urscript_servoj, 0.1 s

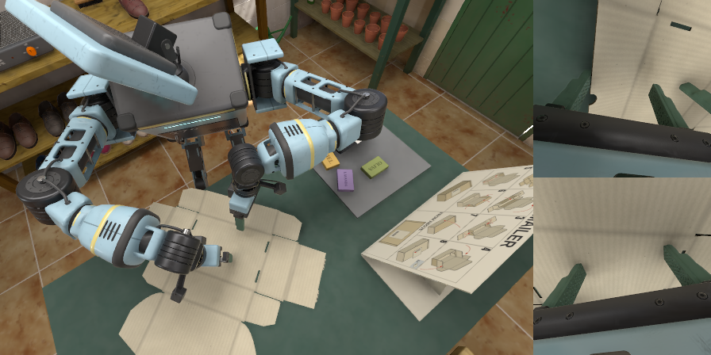R joints 139 11 -104 75 -64 86 -107, 545 -26 16, -16 4 -99, -23 -97 0, 110. L joints 138 38 -93 121 -84 80 -37, 451 100 37, 14 -15 -98, 85 -49 19, 81. Torso joints 294. Base. Camera 748 141 734, -49 5 -87, 21 98 -7
servoj([2.4275, 0.1920, -1.8190, 1.3011, -1.1118, 1.5013, -1.8642]) # right
rq_move(0) # right
servoj([2.4166, 0.6584, -1.6210, 2.1042, -1.4656, 1.3951, -0.6491]) # left
rq_move(68) # left
set_torso([0.294])
set_base([0.000, 0.000, 0.0000])

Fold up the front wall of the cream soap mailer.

servoj([2.3991, 0.1902, -1.8267, 1.3025, -1.1081, 1.4868, -1.8721]) # right
servoj([2.3800, 0.7140, -1.5704, 2.0771, -1.4197, 1.3284, -0.7329]) # left
rq_move(70) # left
set_base([0.000, 0.000, 0.0004])
